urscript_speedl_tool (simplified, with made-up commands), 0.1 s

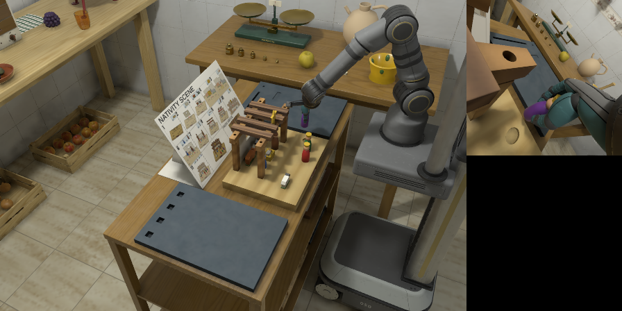R 225 930 1233, 0 100 1, 13 -1 99, 23, tips 12 20 105, 18 56 106, 4 56 105. Base. Camera 1052, -3 67 74, 100 5 0

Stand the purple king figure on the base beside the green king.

speedl(in_tool([-0.019, -0.064, 0.110, 0.00, 0.00, 0.00]), a=5)
rq_move(229)
set_thumb([0.000, 0.000, 0.000])
set_index([0.000, 0.000, 0.000])
set_middle([0.000, 0.000, 0.000])
set_base([0.000, 0.000, 0.00])
